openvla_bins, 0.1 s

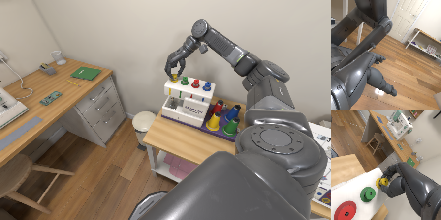R 50 -178 670, 0 65 76, -99 8 -7, 17, tips 14 32 123, 25 64 125, 6 64 124, -10 40 62, -21 40 56. L -227 831 444, 11 97 -21, -99 10 -6, 96, tips 15 12 123, 21 -106 124, 4 -106 125, -13 -107 122, -28 -104 102. Base. Head -37 49. Camera 1418, 1 -65 -76

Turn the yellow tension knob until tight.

128 128 128 127 152 155 5 129 127 128 128 128 128 128 128 129 128 128 127 128 128 128 128 128 128 128 128 128 255 128 128 128 128 128 128 128 128 128 128 128 128 128 128 128 128 128 128 128 128
